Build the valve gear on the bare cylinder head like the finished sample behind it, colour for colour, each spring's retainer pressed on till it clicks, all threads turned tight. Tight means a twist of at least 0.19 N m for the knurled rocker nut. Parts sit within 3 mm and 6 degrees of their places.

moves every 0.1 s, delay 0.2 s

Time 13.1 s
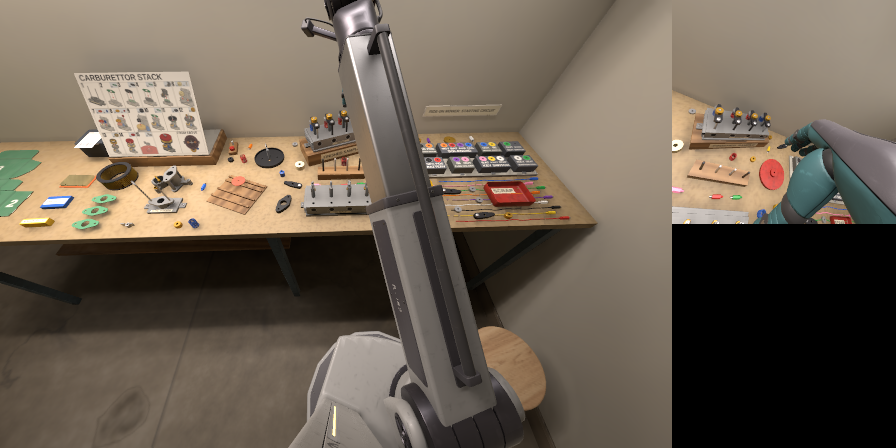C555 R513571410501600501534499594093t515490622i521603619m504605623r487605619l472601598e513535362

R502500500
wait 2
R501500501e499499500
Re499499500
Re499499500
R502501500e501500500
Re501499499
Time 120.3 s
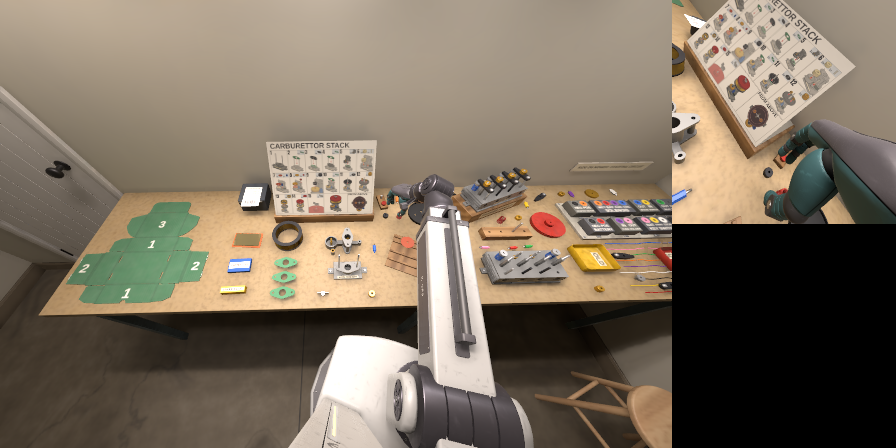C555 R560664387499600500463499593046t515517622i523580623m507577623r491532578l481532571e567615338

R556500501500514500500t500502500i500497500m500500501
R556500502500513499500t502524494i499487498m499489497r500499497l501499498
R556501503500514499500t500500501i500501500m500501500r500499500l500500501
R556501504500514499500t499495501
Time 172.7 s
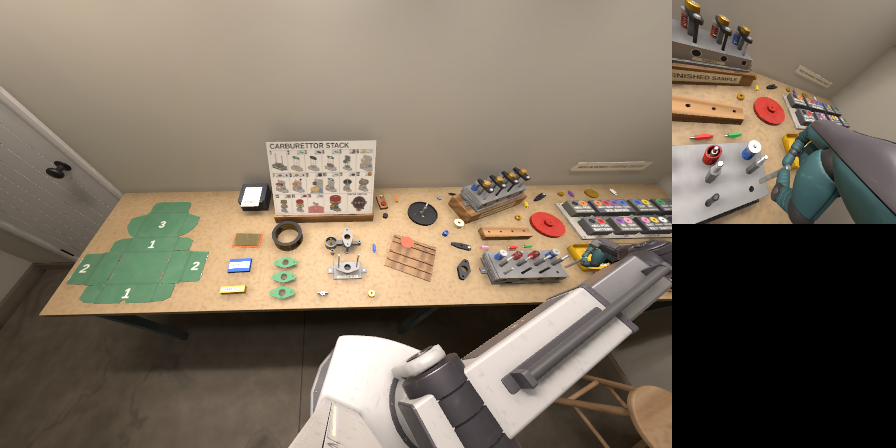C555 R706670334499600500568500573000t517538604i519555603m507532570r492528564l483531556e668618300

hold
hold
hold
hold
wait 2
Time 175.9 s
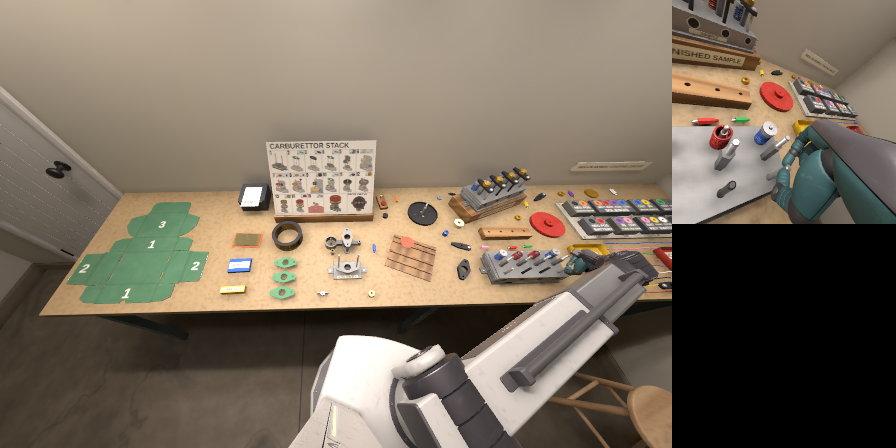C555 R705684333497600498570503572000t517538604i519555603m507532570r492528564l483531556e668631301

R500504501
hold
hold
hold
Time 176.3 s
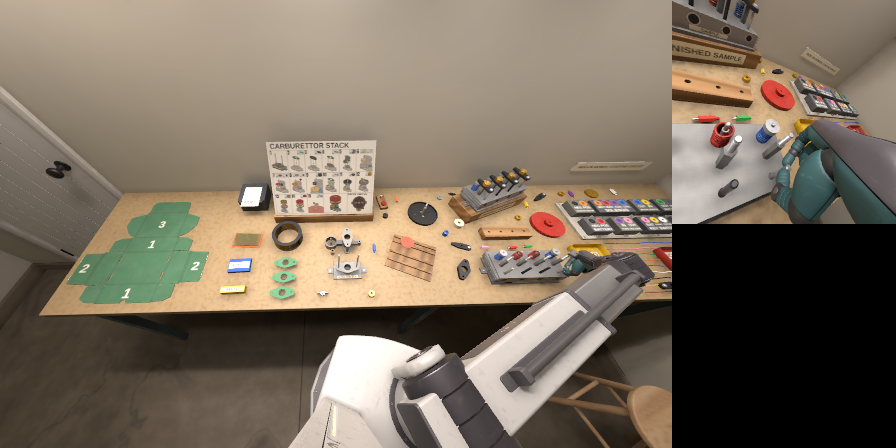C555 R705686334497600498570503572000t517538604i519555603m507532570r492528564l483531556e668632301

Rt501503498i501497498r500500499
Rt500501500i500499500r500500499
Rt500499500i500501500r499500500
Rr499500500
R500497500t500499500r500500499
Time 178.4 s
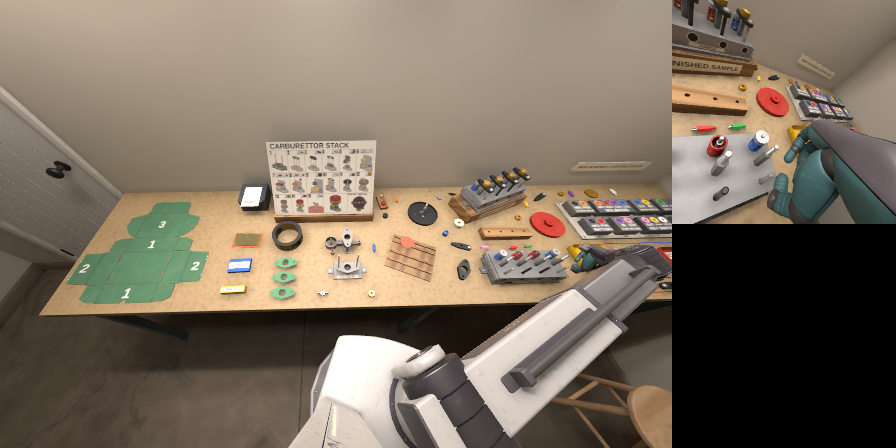C555 R705676333497600498570503572003t517532604i518564605m506536586r491531578l482532570e668624301

hold
hold
hold
hold
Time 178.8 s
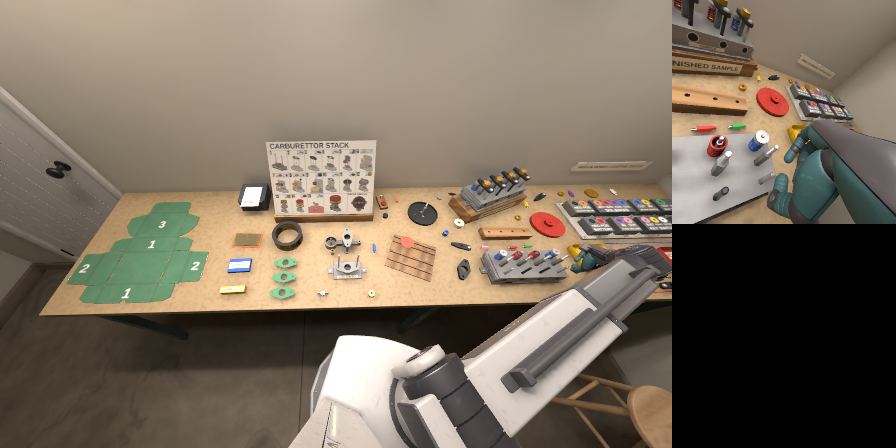C555 R705676333497600498570503572003t517532604i518564605m506536586r491531578l482532570e668624301

hold
hold
hold
hold
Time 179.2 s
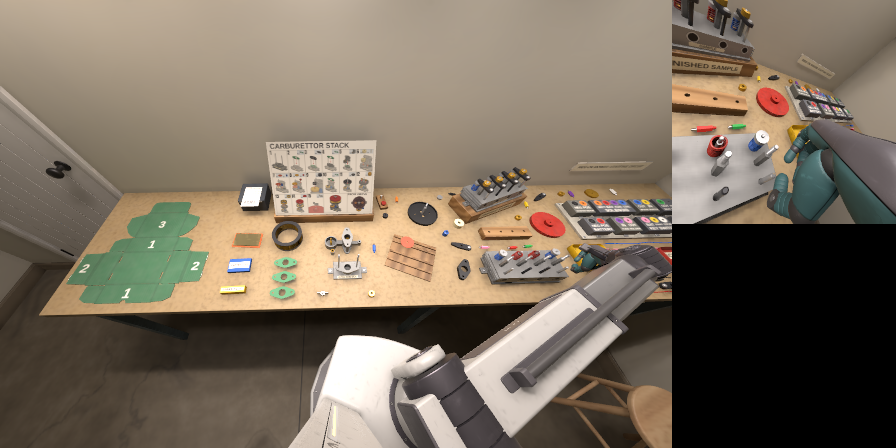C555 R705676333497600498570503572003t517532604i518564605m506536586r491531578l482532570e668624301

hold
hold
R499494501499500500500t500499500i500501500
R496488502t500496500i499504500
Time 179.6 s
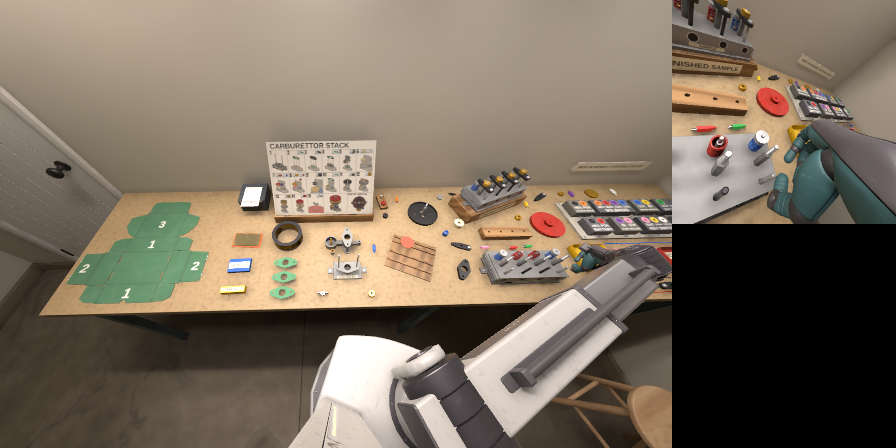C555 R705676333497600498570503572003t517532604i518564605m506536586r491531578l482532570e668624301

R485489506498499498500t500492500i499507500
R472493509496499496500t500490502i499510500
R461497514495499494500t499491502i499510500
R453499519494498493500i499506500
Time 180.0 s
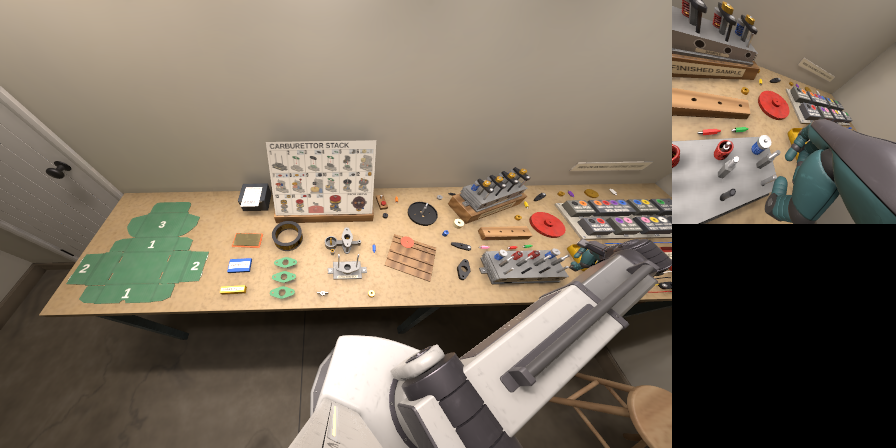C555 R701672335499600496569504572012t517526604i517569605m506536587r491531578l482532570e664621303

R450500522493497493500
R451501523494498494500
R453501526494498494500
R454501529494498493500
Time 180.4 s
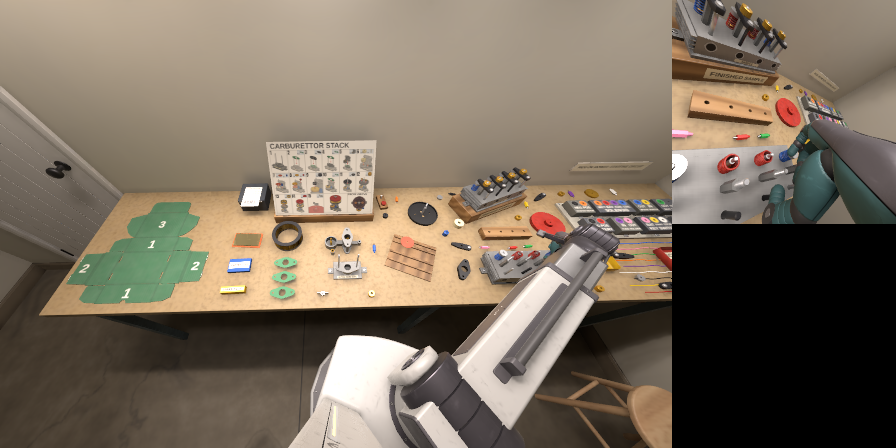C555 R681672343510599487567503574022t516519606i516577605m506536587r491531578l482532570e643620310

R457501532494498493500
R459501534494497493500
R461501537494497493500
R463501539494498493500
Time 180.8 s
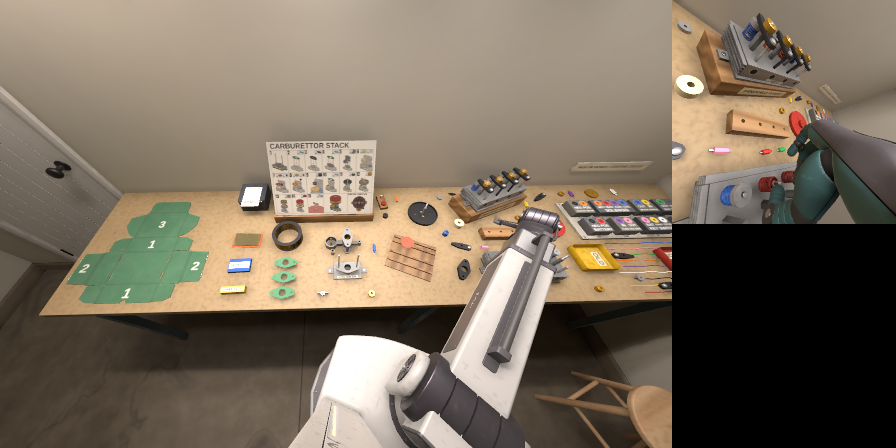C555 R661672355521595479566502575022t516519606i516577605m506536587r491531578l482532570e621621322

R467501542494498493500
R470501545494498493500
R474502546494498493500
R477502548495497493500
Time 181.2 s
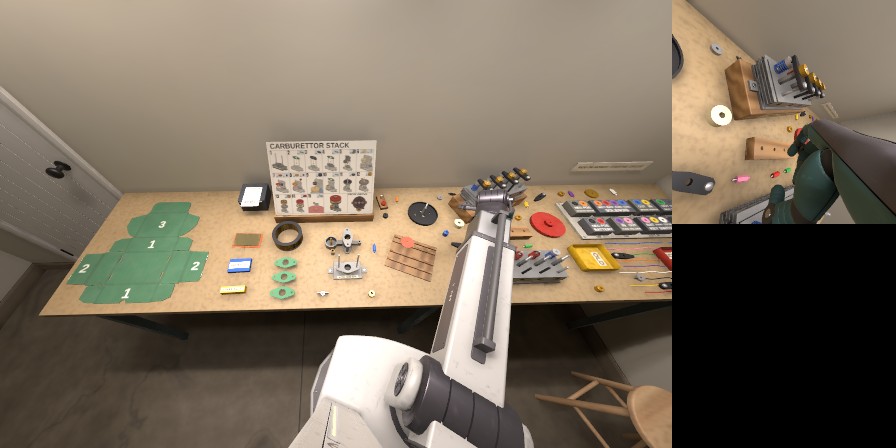C555 R647672370532590472563502577022t516519606i516577605m506536587r491531578l482532570e604623339

R480501550495497493500
R483501550495498493500
R487503552495498493500
R490505552496497493500
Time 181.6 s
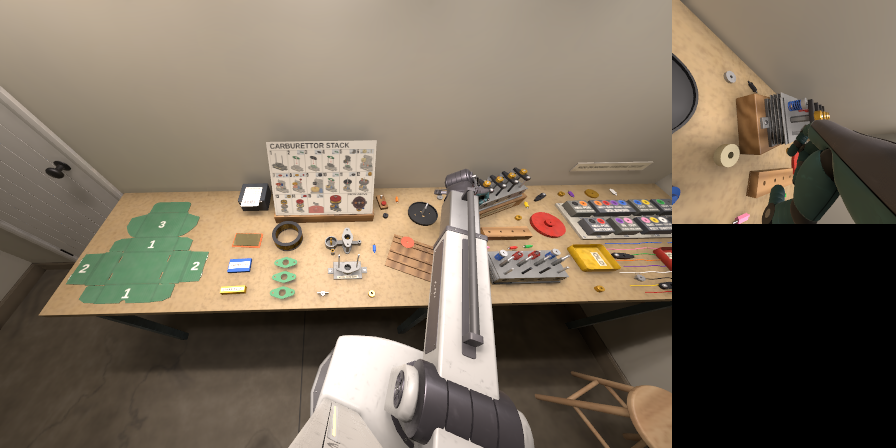C555 R636672394544582465561501579022t516519606i516577605m506536587r491531578l482532570e592626361

R493510550498497496500
R496515548499498499500
R499523544500498500500
R500532539501497500500
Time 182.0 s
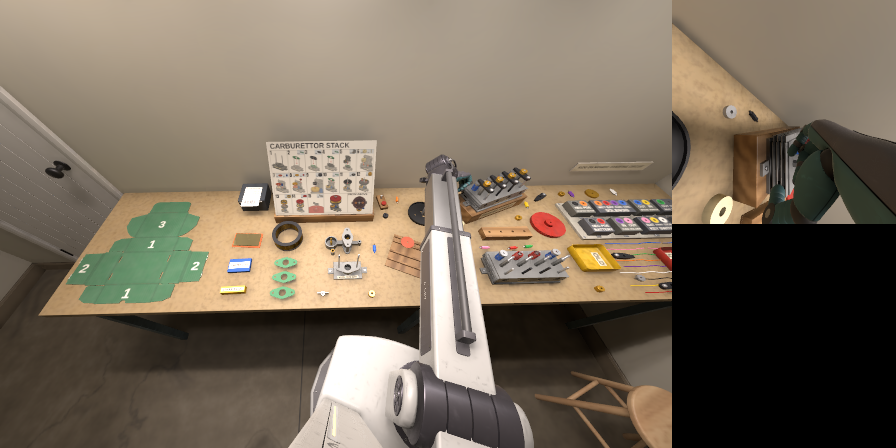C555 R631675416552577462558501581022t516519606i516577605m506536587r491531578l482532570e586631385

R501539528
R501543517501498500500
R501537507501498500500
R501527502
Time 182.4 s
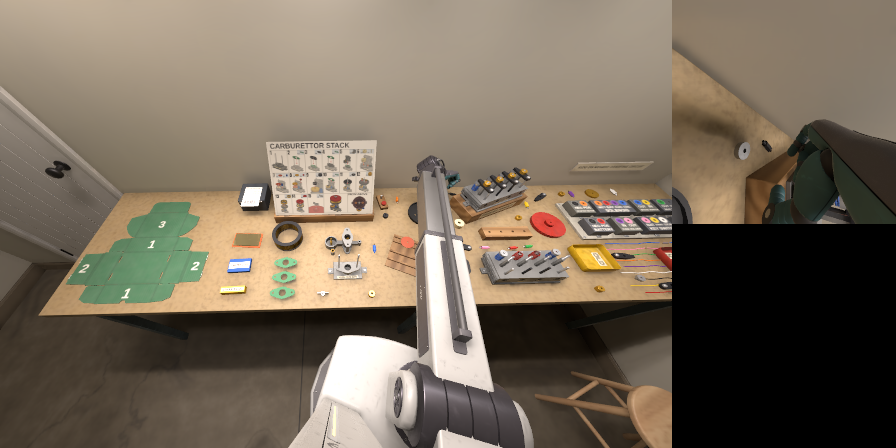C555 R631690432553576463556501583022t516519606i516577605m506536587r491531578l482532570e586643401

R501514500
R501505499
hold
hold
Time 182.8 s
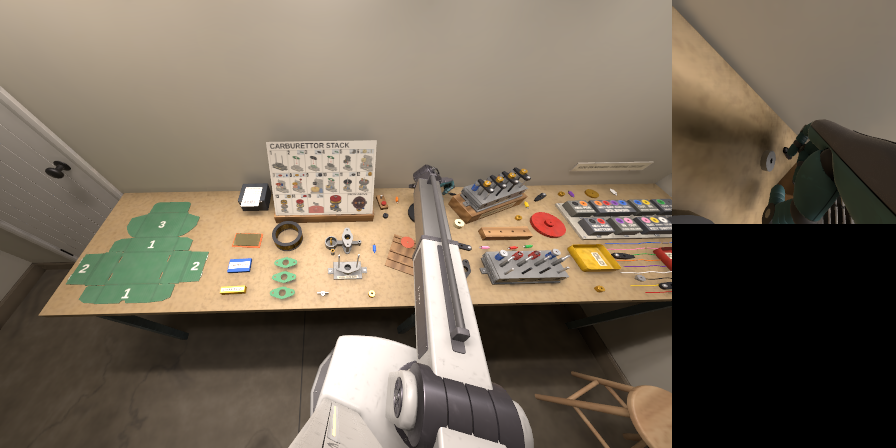C555 R631700433554576465555500584022t516519606i516577605m506536587r491531578l482532570e586654402

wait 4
Rt500501499i500498500
R499501501t500502500
R498502503500499500500t501510498i502490497m500499497r500499497l501500498
R497503504t500502499i500498500m500500501r499500500l500500501
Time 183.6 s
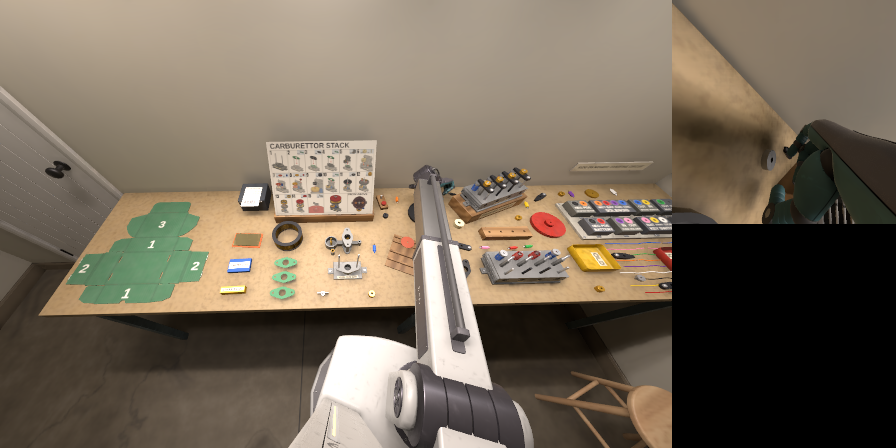C555 R631700433554577465555500584021t516520606i516576605m506536587r491531578l482532570e586654402

R497504503t501506498i501494498m500500499r500500498l501500499
R498504501t500497500i499503502m500501502r500500501l500500502
R499505501
R500505501500499500500
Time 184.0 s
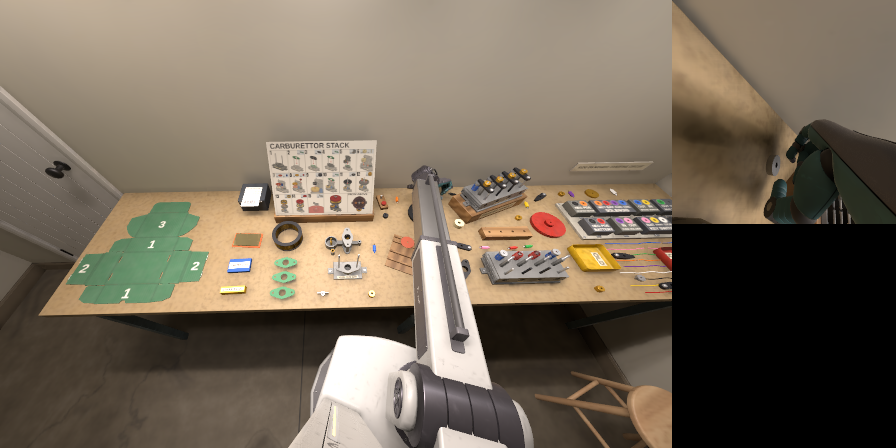C555 R630701434554577465554500584014t517525604i517571604m506536586r491531577l482532570e585655403

R500505501
R500505500
R500506500
R501506500
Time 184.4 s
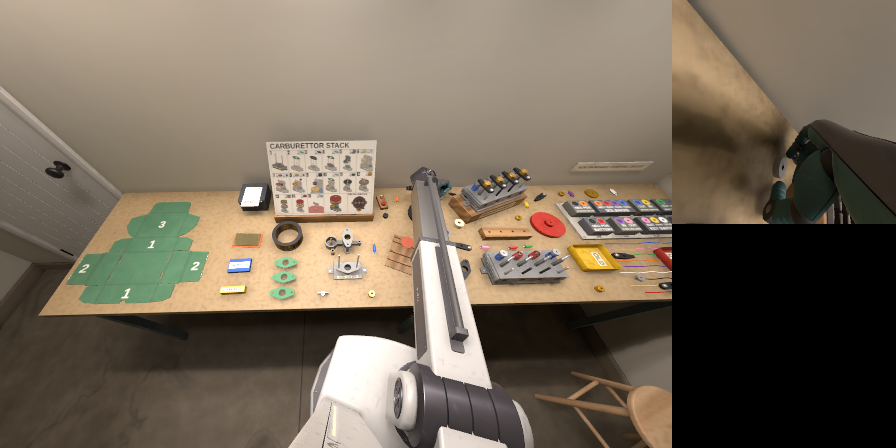C555 R629703435555576466553500585017t517522605i517573606m506537587r491531578l481532571e584657403

R501500500i500501500
Ri500501500
hold
hold
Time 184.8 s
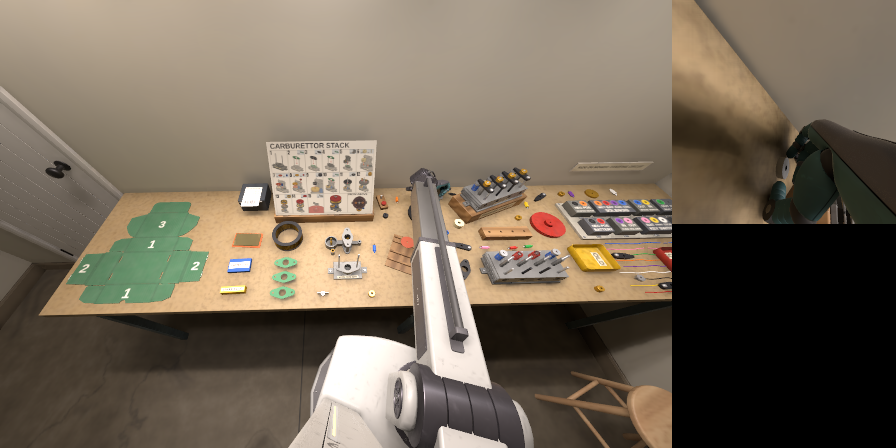C555 R629704435555577466553500585018t517522605i517574605m506537587r491531578l481532571e584658403

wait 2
R500501500t500501500i500499500
R500502500t500504499i500496500
Rt501505499i501495500
hold
Ri501495500
Rt500502500i501495499
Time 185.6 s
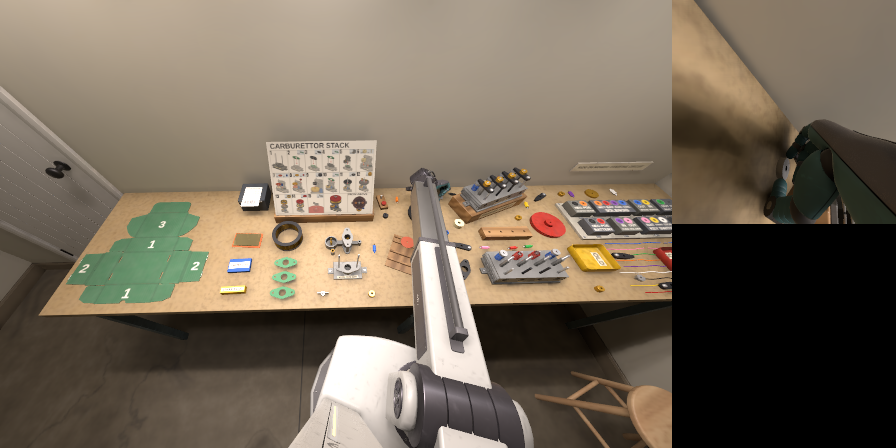C555 R629705435555576466553500585013t517526604i517572605m506537587r491531578l481532571e584658403

hold
Rt500502500i501495499
Rt500502500
Rt500502500i501496500
Rt500499500i500499500
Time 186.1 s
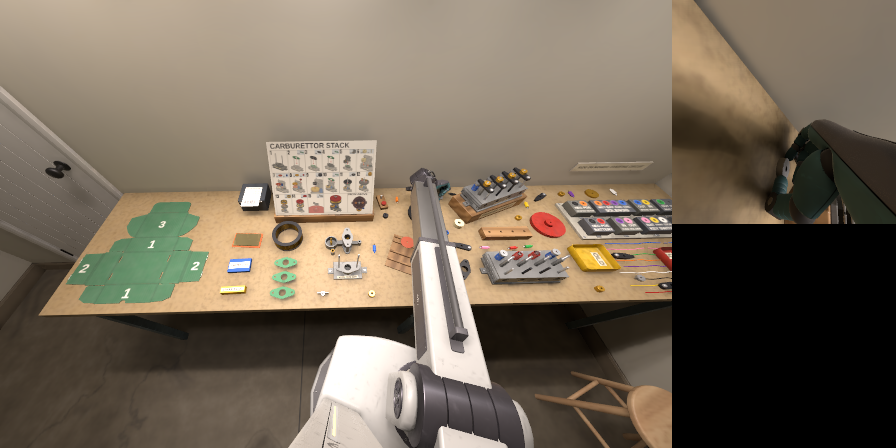C555 R629705435555577466553500585008t518529604i518568605m506537587r491531578l481532571e584658403

Rt500501499i500497499m500499497r500500497l501500498
Rt500503498i501495498m500498496r500499496l502499496
Rm500498496r500499496
Rt501504499i501495499m500498496r500499496l502500496
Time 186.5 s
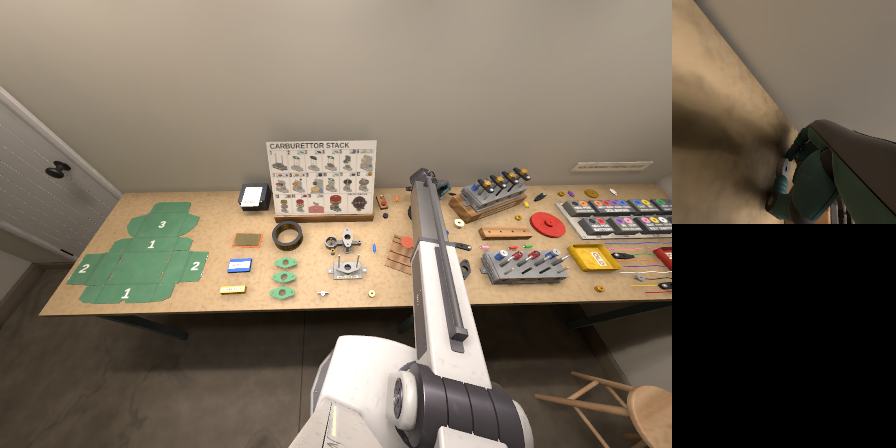C555 R629705435555577466553500585007t517529604i518567605m506536586r491531577l482532569e584658403

Rm500498496r500499496l502500496
Rm500498496r500499496l501499496
Rm500499496r500499496l501499496
Rt501505498i501495498m500499496r500499496l501499496
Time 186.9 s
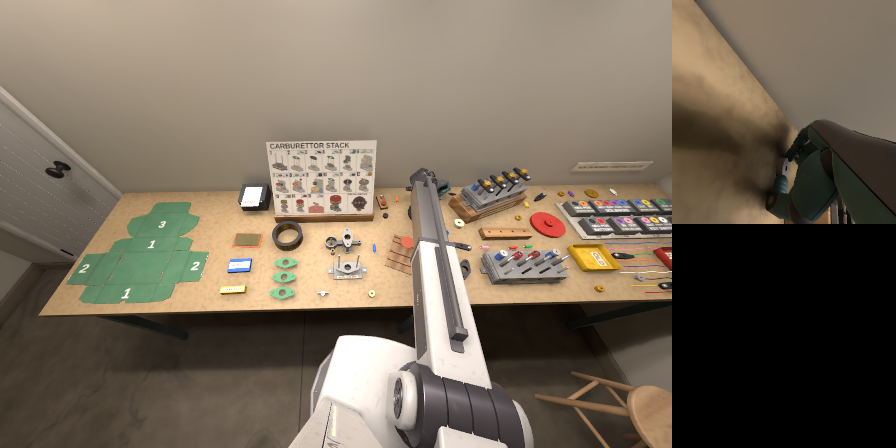C555 R629705435555577466553500585005t518530604i518566604m507533580r492530573l484531564e584658403

R501501500m500499496r500499496
R501495500m500499496r500499496l500500498
R501487499500501500500m500499496r500499496l500501499
R501476499500505500500t500503499i500497500m500500497r500500497
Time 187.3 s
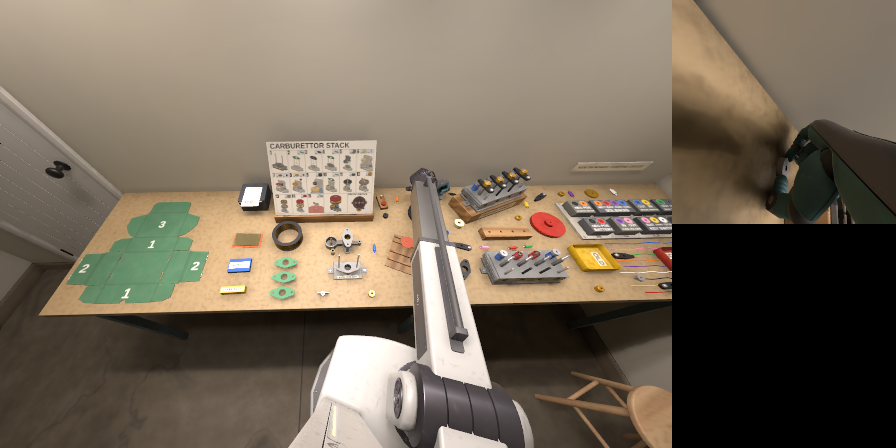C555 R629704435554577466553500585004t518530604i518566604m507532576r492528569l484530559e584658403

R502466497500510500500t500502499i500498500m500501500r500501499l500501502
R503459491500515500500m500502503r500502500l500501504
R505454483500518500500m500501504r500501501
R507457473499519500500l500500503
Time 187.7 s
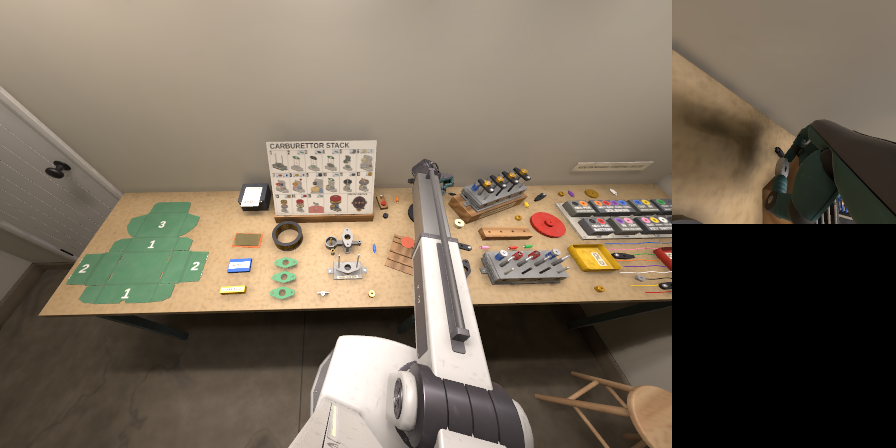C555 R629692433550577460562500578004t518530604i518566605m507532573r492528567l483531559e584650405

R510463463499520500500t500503498i501496498
R513472456499520500500t500504498m500500499r500500498l501500500
R515481452499520500500m500500498r500500497l501500499
R518490449499520500500t500505498i500495499m500500497r500500496l501500498
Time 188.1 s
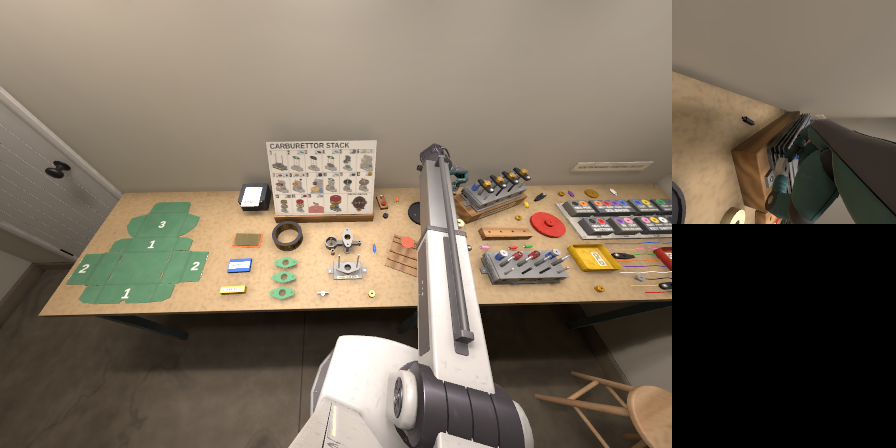C555 R632675420537577448582500558005t518530604i518566605m507533576r492529569l483531561e586634404

R520495448499520500500m500500496l501500498
R522498448499520500500r499500496l501500498
R523500450499520500500i501496498m500500497
R526500451499520500500
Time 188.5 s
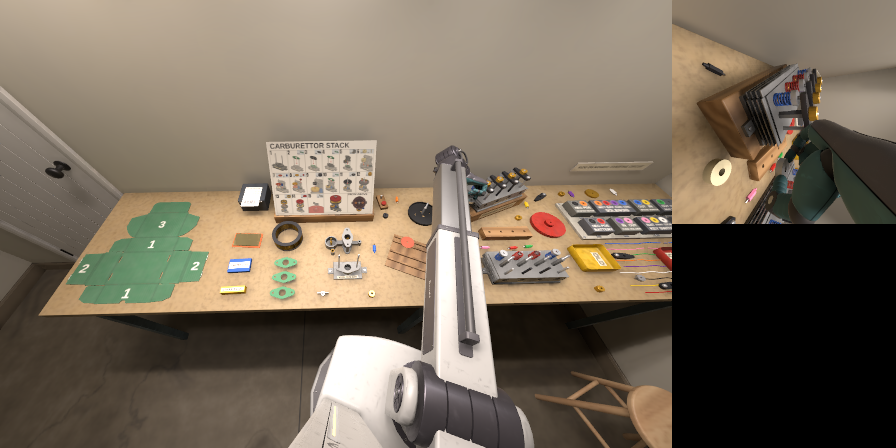C555 R639671397520577440595500531004t518530604i518565605m507533572r492529566l483531558e595629394

R528500451499519500500
R529500452499519500500
R531500453499520500500
R533501454499520500500
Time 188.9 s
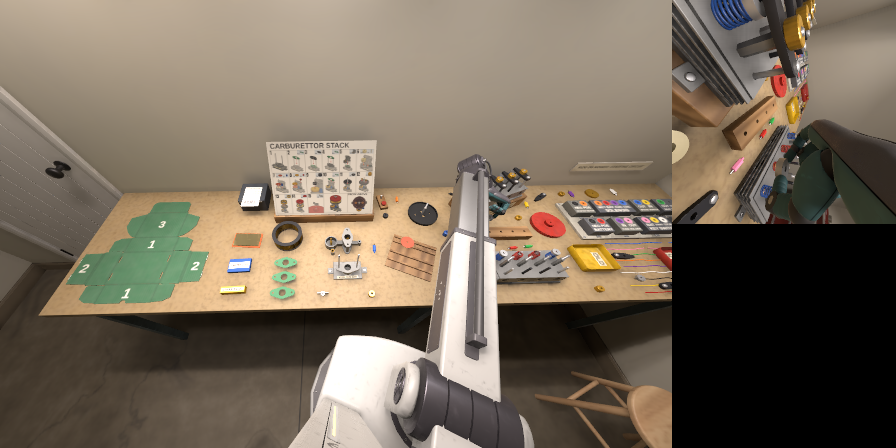C555 R649671375501577436600500502004t518530604i518565605m507533570r492529564l483531557e609629383

R534503455499519500500
R534508458499519500500
R532514463499518499500
R523519475499513499500
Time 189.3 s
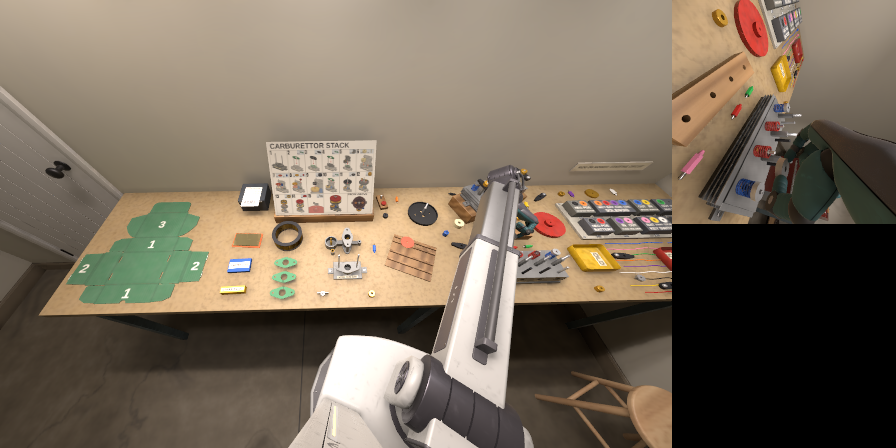C555 R661672358484577438597501476004t518530604i518565605m507533570r492529564l483531557e628629372

R512521487499508500500
R505513496
Ri500497499
R500500500t500503498i500498499m500500502r500501499l501500502
